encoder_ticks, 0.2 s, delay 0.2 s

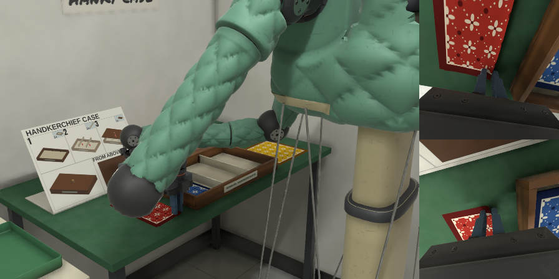R joints 26 -1 -50 75 20 -92 52, 682 159 17, 0 0 -100, -6 -100 0, 13. L joints 16 43 -61 114 34 -83 57, 476 172 17, 0 0 -100, -6 -100 0, 13. Torso joints 945. Base. Camera -465 1204 726, 58 -75 -32, -79 -61 -1
2349,2042,1477,2900,2270,998,2635,13,2233,2534,1353,3340,2434,1100,2692,13,945,0,0,2048

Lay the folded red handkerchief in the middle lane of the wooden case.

2349,2042,1477,2900,2271,998,2634,0,2233,2534,1354,3341,2436,1100,2691,0,945,0,0,2048
